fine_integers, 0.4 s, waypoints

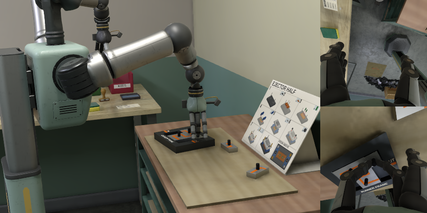R 575 -25 64, 0 -3 -100, -37 -93 3, 5, tips 0 -11 145, 23 79 145, 0 12 147, -23 78 145. L 375 552 309, 0 0 -100, 0 -100 0, 126, tips 0 76 145, 23 -74 147, 0 -74 147, -23 -74 147. Base. Camera -217 -1640 616, 36 90 -24, 92 -38 -6
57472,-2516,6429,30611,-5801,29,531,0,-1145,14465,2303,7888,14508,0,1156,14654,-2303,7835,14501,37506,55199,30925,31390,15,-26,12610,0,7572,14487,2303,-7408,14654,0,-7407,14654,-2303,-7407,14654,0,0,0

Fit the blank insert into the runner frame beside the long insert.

57482,-2496,5909,30621,-5802,43,265,0,-1156,14472,2303,7962,14463,0,1161,14653,-2303,7862,14500,37501,55189,30934,31401,14,-8,12610,0,7572,14487,2303,-7407,14654,0,-7407,14654,-2303,-7408,14654,-2,8,2
